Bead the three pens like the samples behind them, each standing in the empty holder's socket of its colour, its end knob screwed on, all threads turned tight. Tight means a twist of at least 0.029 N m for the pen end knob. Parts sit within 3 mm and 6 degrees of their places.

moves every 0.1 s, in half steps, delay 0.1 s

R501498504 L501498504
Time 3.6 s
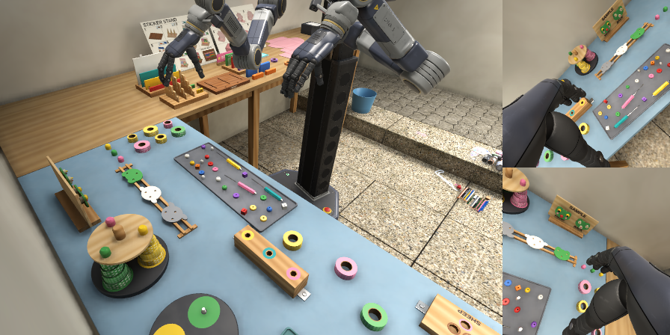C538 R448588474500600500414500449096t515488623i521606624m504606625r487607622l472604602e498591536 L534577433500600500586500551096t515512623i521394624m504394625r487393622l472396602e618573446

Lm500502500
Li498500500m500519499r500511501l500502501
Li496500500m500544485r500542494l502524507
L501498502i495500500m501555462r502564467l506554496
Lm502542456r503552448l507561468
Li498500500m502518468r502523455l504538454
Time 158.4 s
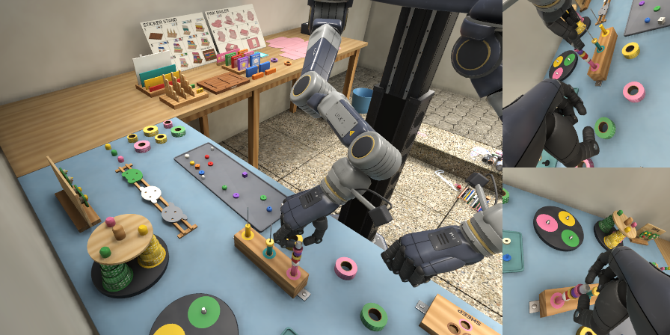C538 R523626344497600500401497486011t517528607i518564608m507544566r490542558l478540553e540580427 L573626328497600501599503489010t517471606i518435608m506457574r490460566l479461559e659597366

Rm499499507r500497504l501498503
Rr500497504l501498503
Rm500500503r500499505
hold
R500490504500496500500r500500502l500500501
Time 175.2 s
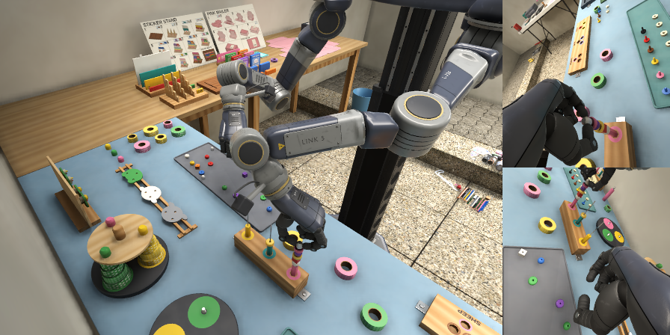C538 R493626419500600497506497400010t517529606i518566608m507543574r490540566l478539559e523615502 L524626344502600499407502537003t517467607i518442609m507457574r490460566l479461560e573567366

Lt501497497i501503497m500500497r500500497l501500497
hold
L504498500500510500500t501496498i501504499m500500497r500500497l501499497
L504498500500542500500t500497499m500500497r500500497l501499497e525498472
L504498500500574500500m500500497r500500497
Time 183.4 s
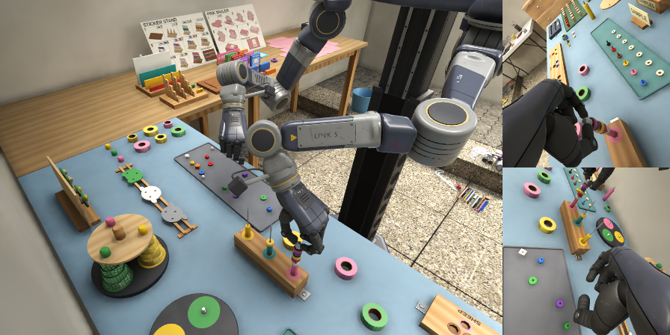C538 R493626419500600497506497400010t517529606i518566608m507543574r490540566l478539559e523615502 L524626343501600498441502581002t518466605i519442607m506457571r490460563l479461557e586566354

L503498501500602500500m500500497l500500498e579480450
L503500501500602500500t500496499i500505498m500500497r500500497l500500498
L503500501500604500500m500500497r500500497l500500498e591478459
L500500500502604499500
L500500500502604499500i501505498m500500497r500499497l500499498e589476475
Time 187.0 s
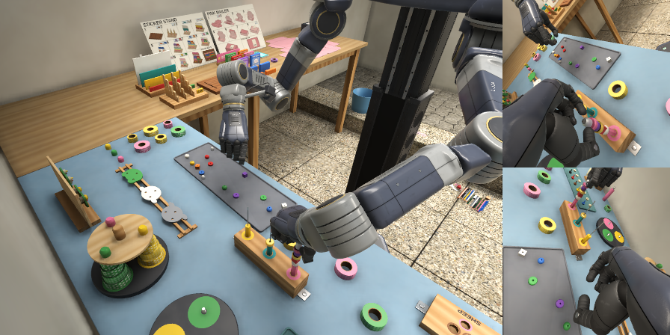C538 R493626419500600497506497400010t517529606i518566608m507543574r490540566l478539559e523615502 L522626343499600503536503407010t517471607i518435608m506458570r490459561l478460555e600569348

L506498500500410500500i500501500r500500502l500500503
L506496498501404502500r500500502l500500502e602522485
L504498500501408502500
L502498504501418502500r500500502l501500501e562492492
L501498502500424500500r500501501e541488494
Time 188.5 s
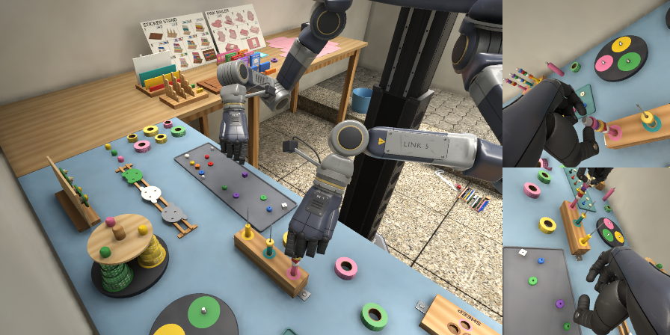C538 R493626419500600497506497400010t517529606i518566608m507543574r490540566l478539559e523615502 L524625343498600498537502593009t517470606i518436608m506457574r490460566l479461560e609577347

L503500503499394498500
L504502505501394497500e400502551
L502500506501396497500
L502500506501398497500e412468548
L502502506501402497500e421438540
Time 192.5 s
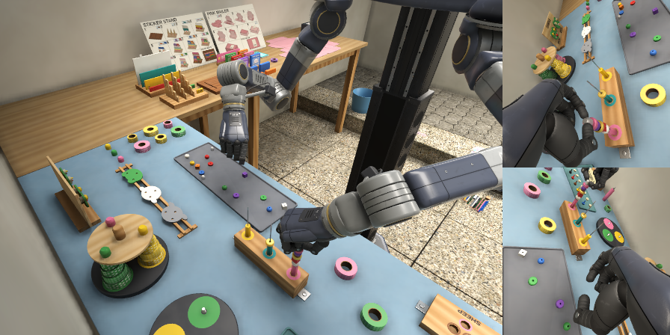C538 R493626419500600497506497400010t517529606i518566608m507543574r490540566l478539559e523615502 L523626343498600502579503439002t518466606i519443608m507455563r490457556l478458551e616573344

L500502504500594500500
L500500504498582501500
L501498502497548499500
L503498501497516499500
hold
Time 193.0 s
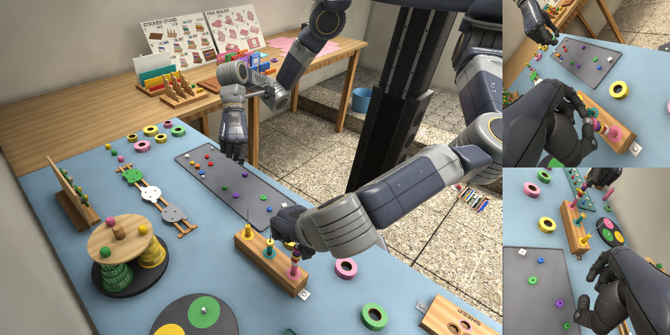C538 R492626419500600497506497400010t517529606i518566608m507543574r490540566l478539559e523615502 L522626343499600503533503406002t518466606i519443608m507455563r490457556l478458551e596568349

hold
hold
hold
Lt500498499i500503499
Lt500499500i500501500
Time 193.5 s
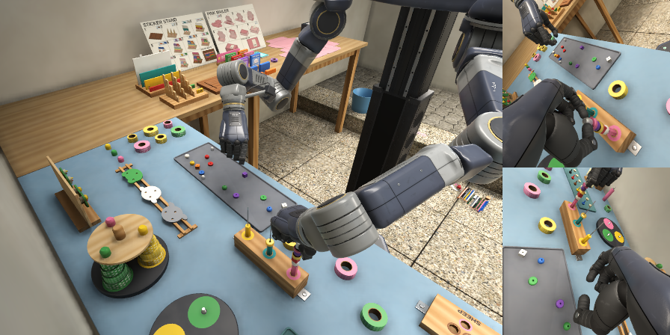C538 R493626419500600497506497400010t517529606i518566608m507543574r490540566l478539559e523615502 L523626343499600502533503406002t518466606i519443608m507455563r490457556l478458551e596568349

Lt500502500i500499500
Lt500503501i500497500
L503500501t500504501i500496500
Lt500504500i500496500
Lt500502499i499496499m500501504r500501502l500501502
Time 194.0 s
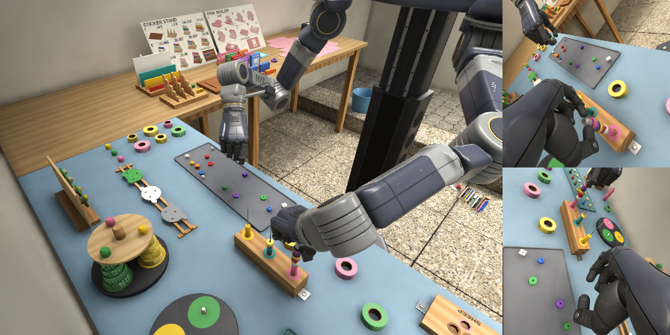C538 R493626419500600497506497400010t517529606i518566608m507543574r490540566l478539559e523615502 L523626343499600502533503406008t518470607i519438608m507455563r490457556l478458551e596568349

Lm500501506r500502506l501503503
L503500501500484500500i499498500m500500506r500501504l500502505
L503500501500446500500m500500506r500503504l500501503e569518478
L504498498500418500500m500500505r500502504l500500502
L506496500501406502500t500500501m500500504l501500502e604524480
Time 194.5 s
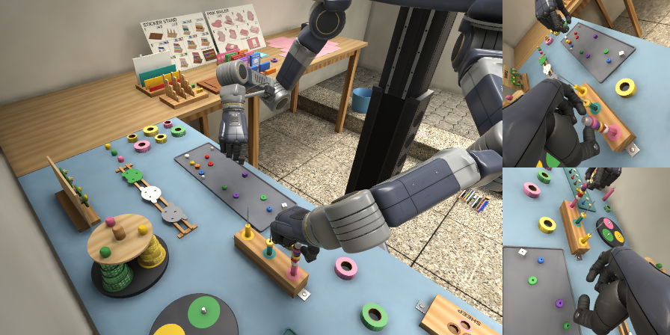C538 R493626419500600497506497400010t517529606i518566608m507543574r490540566l478539559e523615502 L523626343499600502564502423010t518471606i518435608m507456572r490460562l478461556e609572345

L504496500501404502500
L503498503501414502500r500500502l501500502e572500491
L502498504501424502500m500500501l500500502
L501498502500426500500r500499501e532494498
L503498501500428500500r500499501
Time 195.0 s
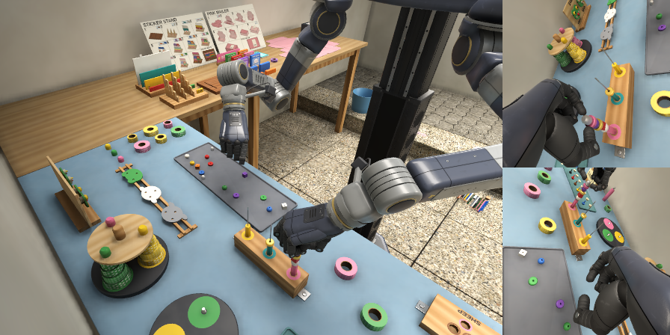C538 R493626419500600497506497400010t517529606i518566608m507543574r490540566l478539559e523615502 L523626342498600500600502493010t518471607i517435608m507456574r490460565l479461559e628572343

L503500503500430500500l500500501
L503500501500430500500
L501498502500424500500e473508503
L503498501500418500500
L502498499500410500500
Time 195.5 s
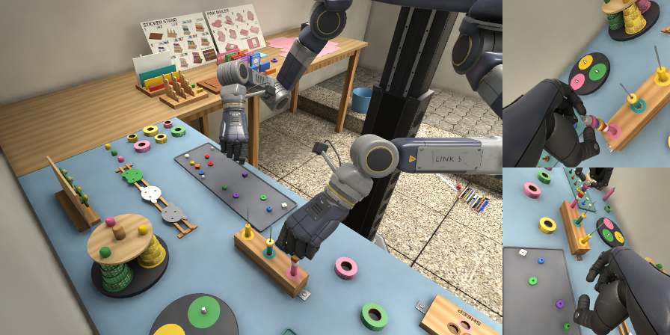C538 R493626419500600497506497400010t517529606i518566608m507543574r490540566l478539559e523615502 L524626343498600499581502559010t518471607i517435608m507456574r490460566l478461560e624574343

L503498501500400500500e418520517
L503498501498396501500
L501498502499394498500e395512533
L502500504499394498500
L504498505499396498500e398500547
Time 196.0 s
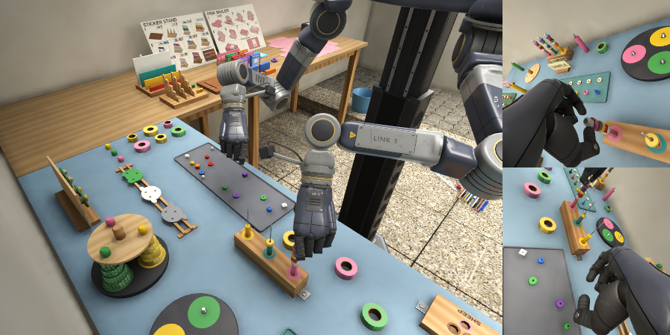C538 R493626419500600497506497400010t517529606i518566608m507543574r490540566l478539559e523615502 L524626343499600497496503600010t518471607i517435608m507456574r490460566l478461560e600579351

L504500505501396497500
L502500506502396499500e407482552
L502500506500400500500e419448539
L502498504500406500500e424432536
L500494500500422500500e441448540
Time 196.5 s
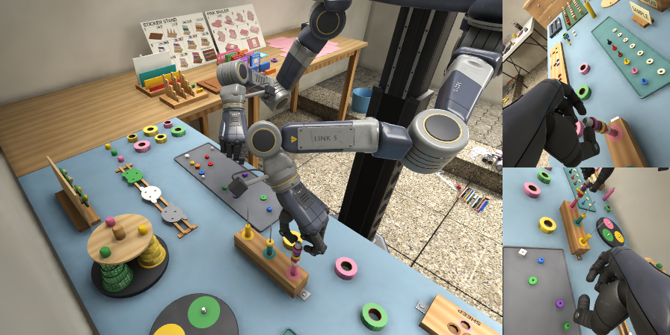C538 R493626419500600497506497400010t517529606i518566608m507543574r490540566l478539559e523615502 L524626344502600499415502553010t518471607i517435608m507456574r490460566l478461560e577569363

L503496501500458500500
L504498500
hold
hold
hold
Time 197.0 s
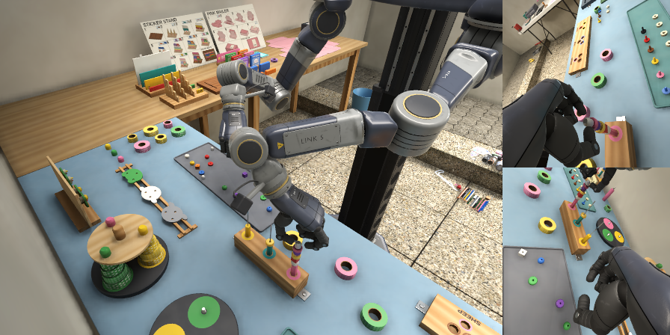C538 R493626419500600497506497400010t517529606i518566608m507543574r490540566l478539559e523615502 L524625344502600499407502537010t518471607i517435608m507456574r490460566l478461560e573567366

Lt499497500i500503500
Lt500495500i501505500
Li501505500
Li501505500
Lt500498500i501505500
Lt500500499i500503500
Li500502498r500500499l501500499
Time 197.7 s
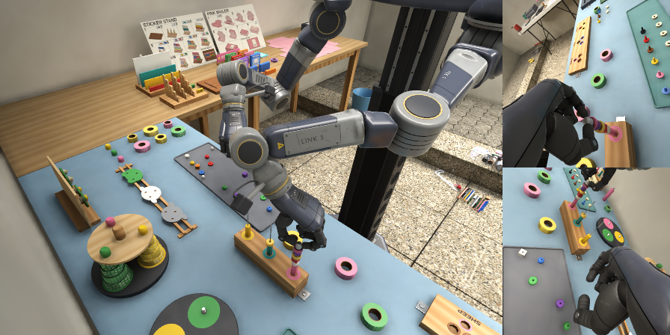C538 R493626419500600497506497400010t517529606i518566608m507543574r490540566l478539559e523615502 L524626344502600499407503537002t518466607i519442609m507456574r490460566l478461560e573567366

Lt500498497i500503497m500500497r500500497l501500497
L504500500500502500500t500497498
L504500500500532500500t500495498i501504499m500500497r500500497l501500497
L504498498498568501500t500496499m500500497r500500497l501500497e544500455
L506500498500588500500m500500497r500500497
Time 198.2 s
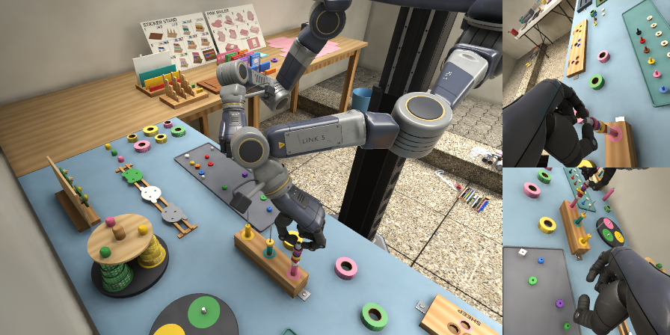C538 R492626419500600497506497400010t517529606i518566608m507543574r490540566l478539559e523615502 L524626344502600499415503553001t518466606i519443607m507456571r490460563l479461556e578567361

L506500498500598500500i500505498m500500497r500500497l500500498e567490443
L504500498500602500500m500500497r500500497l500500498
L502500499500604500500
L502500499502604499500m500500497r500499498l500499498e586480453
L503502501502604499500
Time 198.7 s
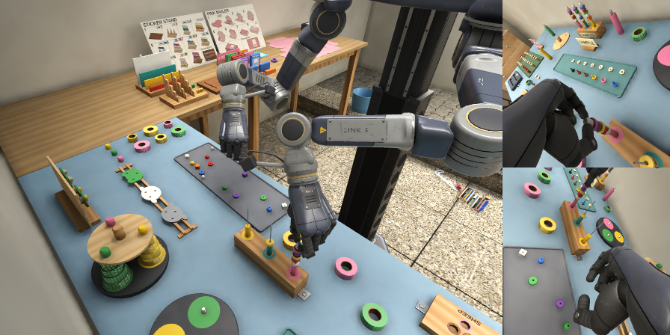C538 R493626419500600497506497400010t517529606i518566608m507543574r490540566l478539559e523615502 L524625343500600497495503600001t518466606i518443608m507456566r491460559l479461553e600563346

L501502502500602500500t501495498m500500497r499499498e592474466
L500502500500602500500
L500500500502598499500t501496498m500499498r499499499l500499499e584480482
L501502502503588501500e563468489
L500502500503578501500e536460493
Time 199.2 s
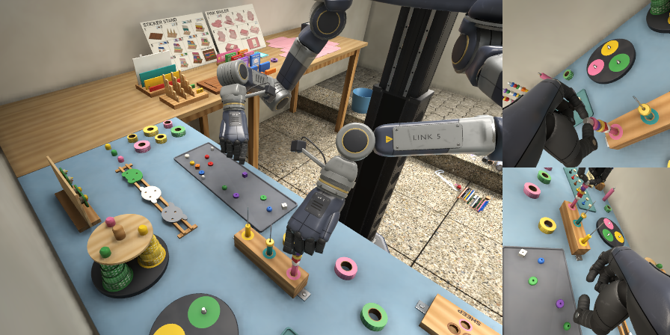C538 R493626419500600497506497400010t517529606i518566608m507543574r490540566l478539559e523615502 L524626343499600498579502561002t518466606i518443608m507456563r490459557l478459551e622556340

L499502498501568502500t500496498i501505498r500498499l500499500
L497502499501558502500
L497500499500554500500
L497500499500554500500
L498500501502558499500
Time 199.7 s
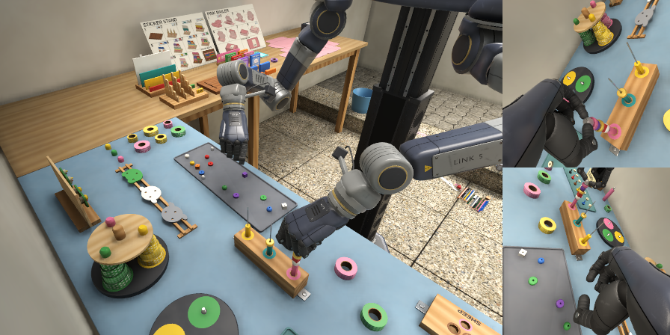C538 R493626419500600497506497400010t517529606i518566608m507543574r490540566l478539559e523615502 L523626342498600499600502505002t518466606i519443608m507455562r490457556l478458551e626555339

L498500501502562499500e486582513
L497500503503564501500e474590520
L499500503500574500500e447576524
L500500504500590500500
L500502504500596500500
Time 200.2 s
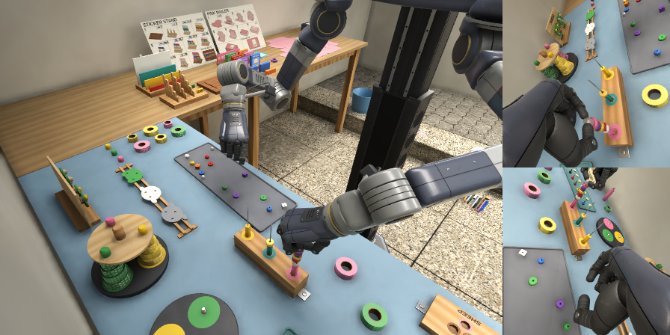C538 R493626419500600497506497400010t517529606i518566608m507543574r490540566l478539559e523615502 L523626342498600501582502443002t518466606i519443608m507455562r490457556l478458551e615573344

L500502504499594498500
L500500504499576498500
L500500504500540500500
L503500501498512501500
L504500498
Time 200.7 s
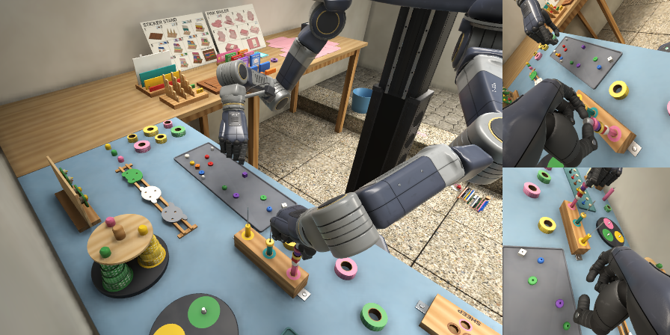C538 R492626419500600497506497400010t517529606i518566608m507543574r490540566l478539559e523615502 L522626344499600503532503405002t518466606i519443608m507455562r490457556l478458551e596568349

hold
hold
hold
Lt500498499i500503498
Lt500499500i500501500
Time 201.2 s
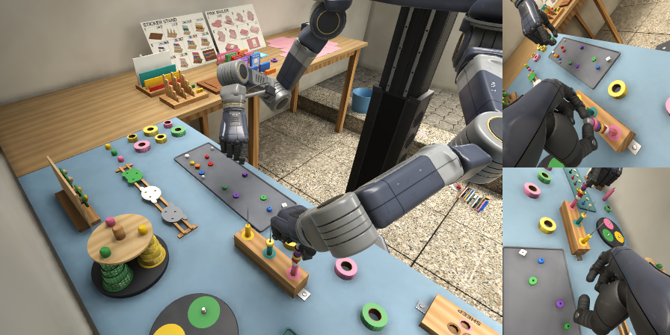C538 R493626419500600497506497400010t517529606i518566608m507543574r490540566l478539559e523615502 L523626343499600502532503405002t518466606i518443608m507455562r490457556l478458551e596568349

Lt500501500i500499500
Lt500503501i500497500
Lt500504500i500496500
Lt500505500i499494500m500500502r500501501l500501501
Lt500503500m500501506r500501502l500500503
Lt500501500m500502507r500502506l500501504
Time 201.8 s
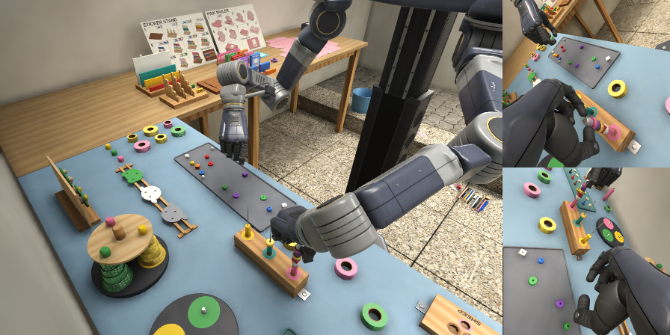C538 R493626419500600497506497400010t517529606i518566608m507543574r490540566l478539559e523615502 L523626343499600502532502405010t518471606i518437608m507456565r490458557l478459552e596568349

L503498501500486500500t500499500m500501507r500501504l501503504
L503498501500450500500m499500506r500501507l501502505e564514477
L504498500500420500500r500501505
L506498500501406502500r500501503
L504498500501404502500m500500501r500500502l500500502e597514488
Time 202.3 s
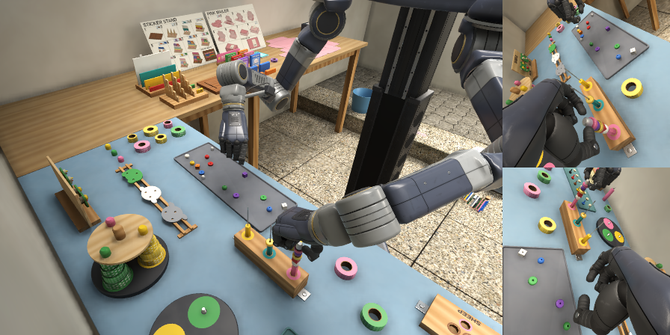C538 R493626419500600497506497400010t517529606i518566608m507543574r490540566l478539559e523615502 L523626343498600501576502435010t518471606i517435608m506457573r490460565l478461558e615573344

L503498501501412502500r500500501
L501498502501422502500
L502498504500426500500
L503498501500428500500l501500500e520488496
L503498503500430500500
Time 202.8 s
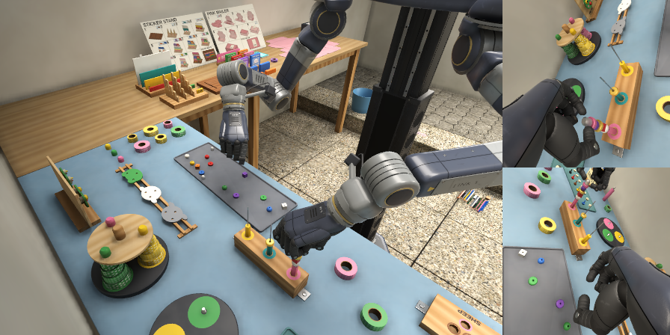C538 R493626419500600497506497400010t517529606i518566608m507543574r490540566l478539559e523615502 L523626342498600499600502505009t518471606i517435608m506457574r490460566l478461560e629571342

L503498503500430500500
L501498502500424500500
L500498500501418502500
L502498499498412501500e442522511
L503500501500402500500
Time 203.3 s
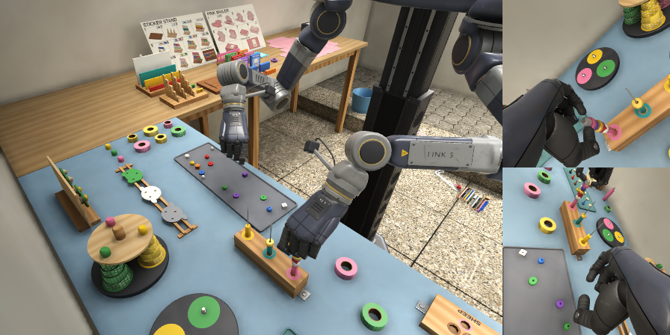C538 R493626419500600497506497400010t517529606i518566608m507543574r490540566l478539559e523615502 L524626342498600498570503571009t518470606i517435608m506457574r490460566l479461560e621575344

L503498501500396500500e403514523
L503500503499394498500
L503498503499394498500
L504500505499396498500e398504547
L502500506499396498500
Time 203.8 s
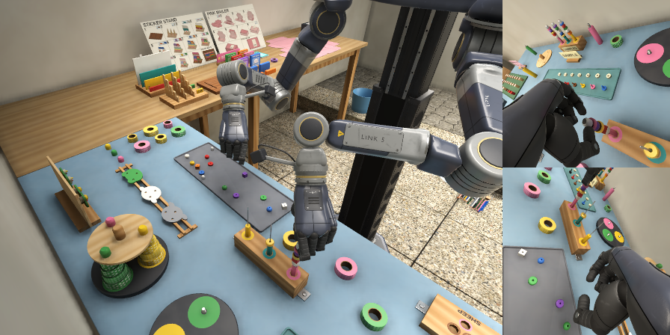C538 R493626419500600497506497400010t517529606i518566608m507543574r490540566l478539559e523615502 L524626343500600497478503598009t518470606i517435608m506457574r490460566l479461560e595579353

L502500504502394499500e408484554
L502502506502398499500e418450541
L502498504500406500500e421432535
L501496502498420501500e437444537
L503496501500456500500
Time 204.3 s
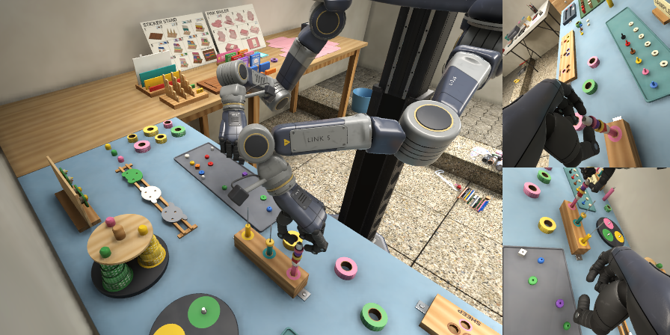C538 R493626419500600497506497400010t517529606i518566608m507543574r490540566l478539559e523615502 L524626344502600498409503542009t518470606i517435608m506457574r490460566l479461560e574567365

hold
hold
hold
hold
L502500499t499498500i500502500
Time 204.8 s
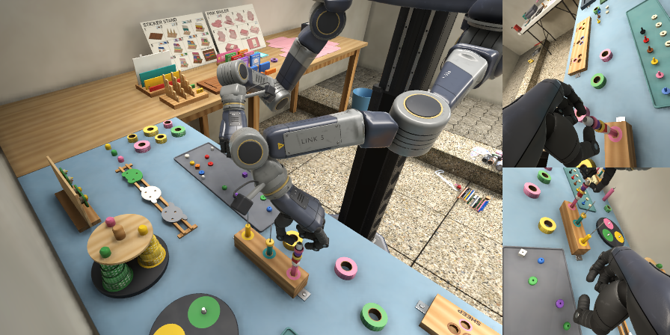C538 R493626419500600497506497400010t517529606i518566608m507543574r490540566l478539559e523615502 L524626344502600499407503537009t518470606i517435608m506457574r490460566l479461560e573567366

Lt500495500i501505500
L502498499
Li501505500
Li501505500
L504500500500506500500i500503500
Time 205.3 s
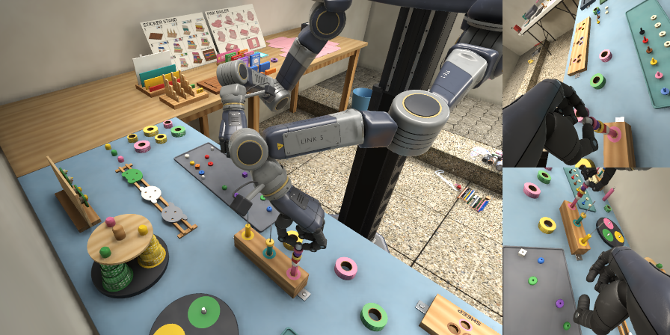C538 R493626419500600497506497400010t517529606i518566608m507543574r490540566l478539559e523615502 L524626343503600499407503537002t518466607i519441608m506457574r490460566l479461560e573566366

L504500500500536500500t500501499i500502498r500500499l500500499
L504500500500568500500t500498498i500503497m500500497r500500497l500500497
L506500500500588500500e560498447
L506500500500598500500m500500497r500500497l501500497
L504498500500602500500t500496498i501504499m500500497r500500497l501499498e574486445
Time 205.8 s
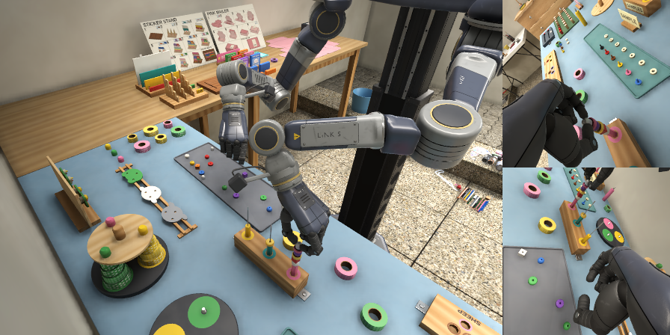C538 R493626419500600497506497400010t517529606i518566608m507543574r490540566l478539559e523615502 L524626343501600497449503586002t518466606i519442607m506457571r490460563l479461557e586567354

L503500501500604500500m500500497l501499498
L502500499500604500500m500500497r500500497l500500498e586480453
L500500500502602499500m500500497l500500498
L500500500502602499500m500500497r500499497l500500498e595480467
L500500500501604502500e593474474
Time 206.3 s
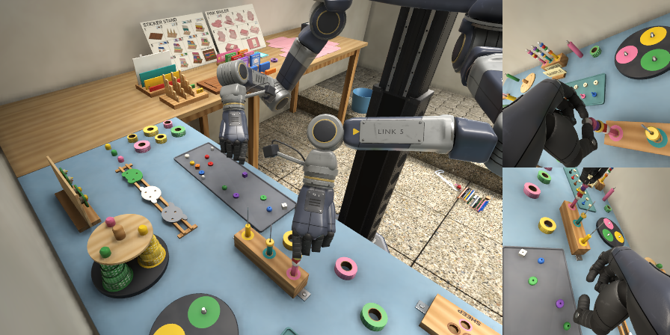C538 R493626419500600497506497400010t517529606i518566608m507543574r490540566l478539559e523615502 L524626342500600497545503589001t518466606i519443607m506457566r490460559l479460553e610561342

L500500500501598502500m500499497r500499498l500499498
L501500502503586501500e556466489
L500502500502576499500r500499498
L499500498500566500500e518468497
L497500499501558502500
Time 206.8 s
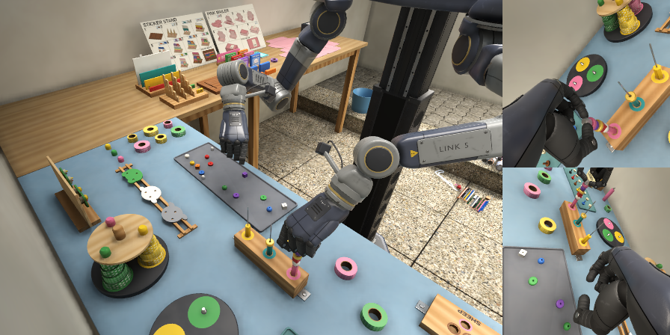C538 R493626419500600497506497400010t517529606i518566608m507543574r490540566l478539559e523615502 L524626343498600498595502530002t518466606i519442607m506456563r490458556l478459551e625552339

L497500499503554501500m500499499r499498499l500499499
L499500498502554499500
L497500499500558500500e499568507
L496500502501562502500e488588514
L497498503500566500500e472586521
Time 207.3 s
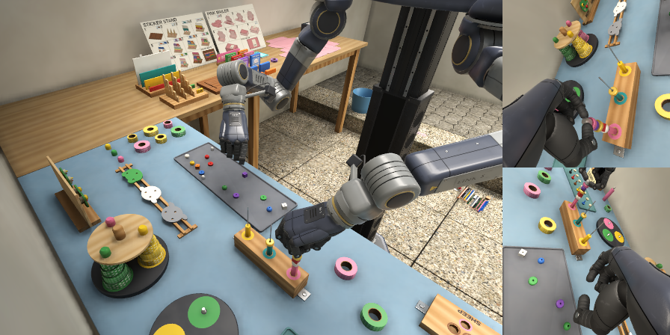C538 R493626419500600497506497400010t517529606i518566608m507543574r490540566l478539559e523615502 L523626342497600500597503476002t518466605i519442608m506455562r490457556l478458551e625564341

L499498503500578500500e443568524
L500500504500590500500
L500502506500596500500
L500500504499594498500
L502500504499574498500
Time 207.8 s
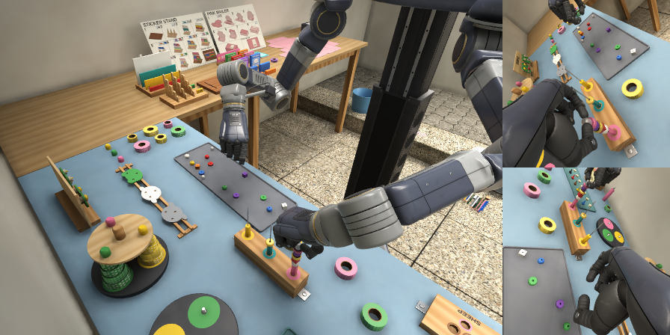C538 R493626419500600497506497400010t517529606i518566608m507543574r490540566l478539559e523615502 L523626343499600503548503412002t518465605i519442608m506455562r490457556l478458551e602570347

L502498504498538501500
L503498501
Lt500498500i500503499m500500501r500500501l500500501
Lt500499500m500501503r500501502l501501502
Lm500501504r500501503l501501503
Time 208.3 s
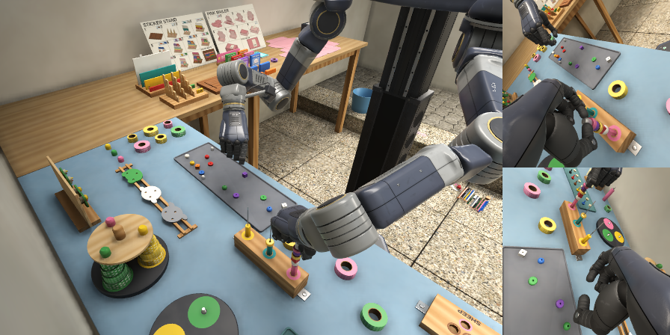C538 R493626419500600497506497400010t517529606i518566608m507543574r490540566l478539559e523615502 L523626343498600502532503405002t518466606i519442608m506455563r490457557l478458551e596568349

Lt500499500i500502499l501500501
Li500501500m500500499r500500499l500500499
Lt500501500i500499500
Lt500502500i500498500l499500499
Lt500504500i500496500m500499498r500499499l500499499
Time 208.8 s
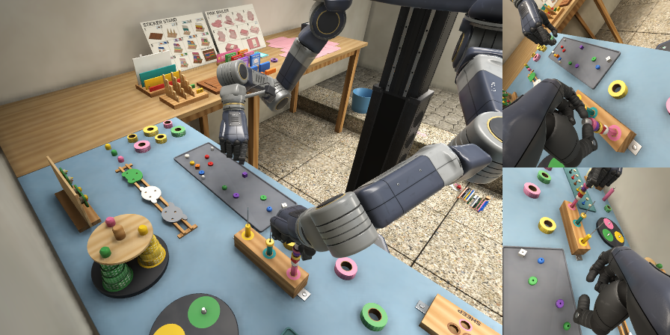C538 R493626419500600497506497400010t517529606i518566608m507543574r490540566l478539559e523615502 L523626343499600502532502405003t518467606i518441608m506456564r490458557l478459552e596568349

Lt500505500i500495500m500499499
Lt500502500i500495500m500500501r500500501l501500501
Li499497500m500501505r500502504
L503498501500496500500m500500506r500501504l500501503
L503500501500464500500m500500506r500500504l501502505e545510483
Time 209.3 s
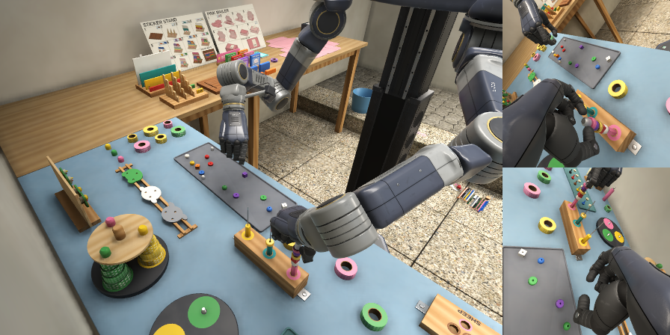C538 R493626419500600497506497400010t517529606i518566608m507543574r490540566l478539559e523615502 L523626343499600502533502406010t518470606i518436608m506456567r490459560l478459553e597568349

L502500499500426500500m500500505r500500504l500501503
L506498500500408500500m500500502
L506496500501404502500m500500502l500500502e602520485
L503498501501408502500m500500502r500500502
L502498504501416502500
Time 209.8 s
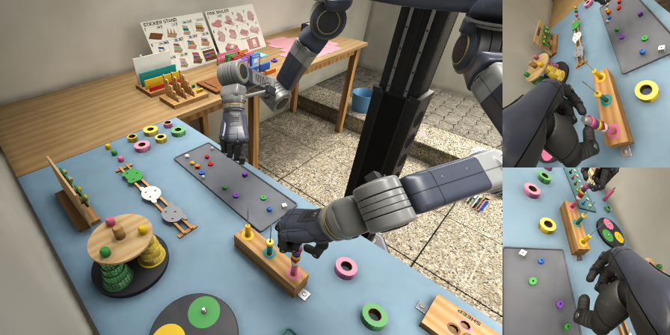C538 R493626419500600497506497400010t517529606i518566608m507543574r490540566l478539559e523615502 L523626342498600501591502459010t518470606i517435608m506456572r490459564l478460557e622573343

L502498504501424502500l500500502e541504500
L503498501500426500500m500501501r500501501e524516505
L503498501500428500500l501500501
L503498501500428500500r500501501l501501501
L503500501500422500500
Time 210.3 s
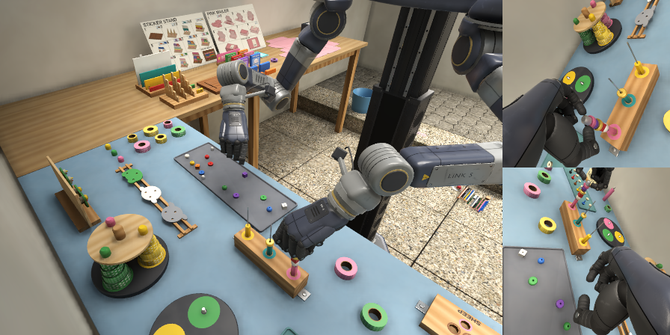C538 R493626419500600497506497400010t517529606i518566608m507543574r490540566l478539559e523615502 L524626342498600499596502528009t518470606i517435608m506457574r490459566l479460559e629576344

L501498502500416500500
L503498501498408501500
L503498501498402501500e421518518
L503498501500398500500
L503500501499396498500e396506531
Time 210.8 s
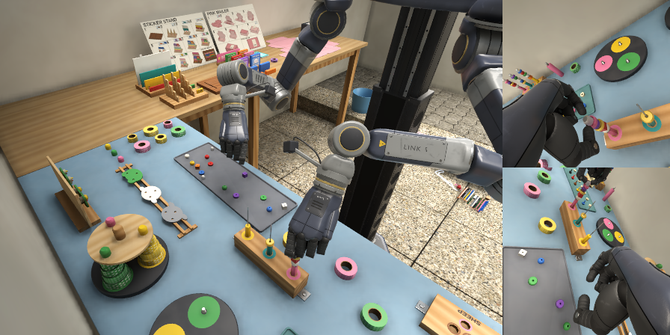C538 R493626419500600497506497400010t517529606i518566608m507543574r490540566l478539559e523615502 L524626342498600498539503592009t518470606i517435608m506457574r490460566l479461560e612582349

L503500503499396498500
L502498504499396498500e398498545
L502500506501396497500
L502500506502400499500e410474544
L503502507500404500500e420436527
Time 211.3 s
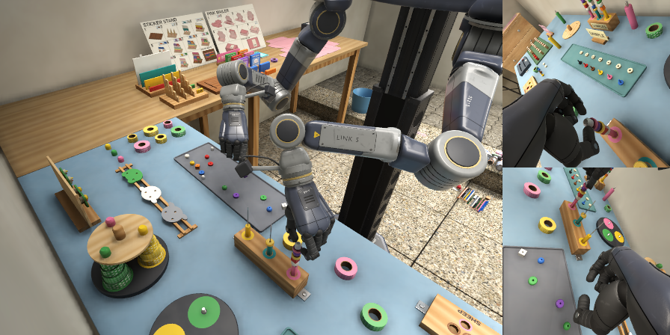C538 R493626419500600497506497400010t517529606i518566608m507543574r490540566l478539559e523615502 L524626343501600498445502583009t518470606i517435608m506457574r490460566l479461560e586580360

L502498504499406498500e427416527
L502494499500420500500e435434532
L502494499499458503500
L504498500501488502500
hold
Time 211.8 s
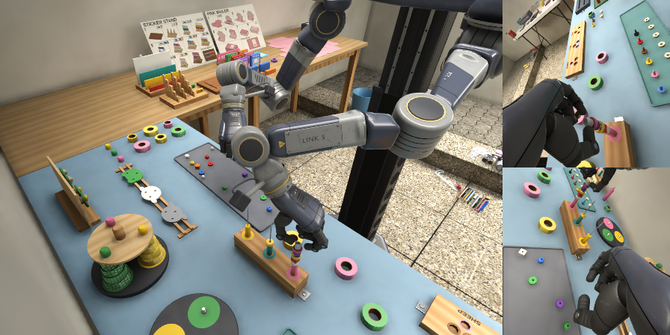C538 R492626419500600497506497400010t517529606i518566608m507543574r490540566l478539559e523615502 L524626344502600499409502541009t518470606i517435608m506457574r490460566l479461560e574567365

hold
L502500499t500495500i501506499
hold
L502498499i501505500
L502498499i501504500
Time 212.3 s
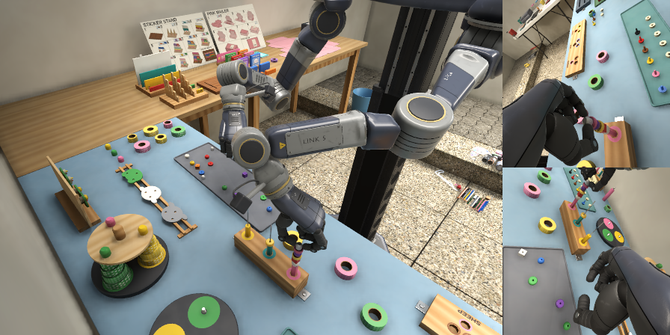C538 R493626419500600497506497400010t517529606i518566608m507543574r490540566l478539559e523615502 L524626344502600499409502542003t518466606i518440608m506457574r490460566l479461560e574567365

Lt500502500i500501500
Lt500499498i500504497m500500499r500500498l500500498
Lt501495497i501506496m500500497r500500497l501500497
L503498501500508500500t501493496i501506496
L504498500499540498500t500492497i501507497m500500497r500500497l501499497
